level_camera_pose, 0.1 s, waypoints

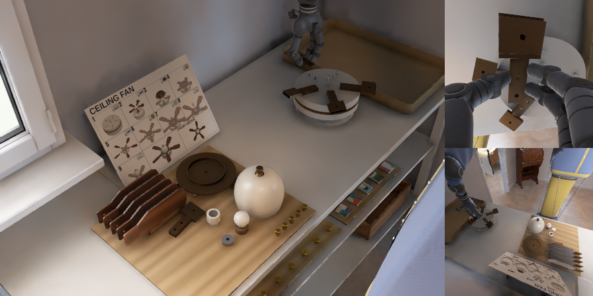R 263 983 1575, 2 100 0, 82 -2 57, 21, tips 0 -23 176, 15 20 178, -15 20 177. Base. Camera 1996, -2 66 75, 100 3 0
R566746644502600500582498557021t500500500i500500500m500500500 B500500500

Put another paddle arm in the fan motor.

R573760657502600502579497561006t500515494i500488496m500491497 B500500499
